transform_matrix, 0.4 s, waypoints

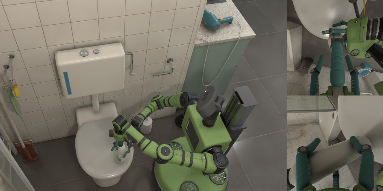R 550 -89 120, 68 54 -50, -3 -66 -75, 88. L 530 -90 249, -2 1 -100, -64 -76 1, 75. Camera 729 710 1846, -21 -55 -80, -96 27 7
right matrix: 0.736 -0.027 0.677 0.550 -0.521 -0.661 0.540 -0.089 0.433 -0.750 -0.500 0.120; gripper: 0.088
left matrix: 0.764 -0.644 -0.016 0.530 -0.644 -0.765 0.007 -0.090 -0.017 0.005 -1.000 0.249; gripper: 0.075

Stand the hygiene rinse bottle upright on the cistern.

right matrix: 0.694 -0.076 0.716 0.544 -0.575 -0.657 0.488 -0.109 0.434 -0.750 -0.499 0.135; gripper: 0.067
left matrix: 0.797 -0.603 -0.036 0.528 -0.600 -0.783 -0.166 -0.058 0.071 0.154 -0.985 0.309
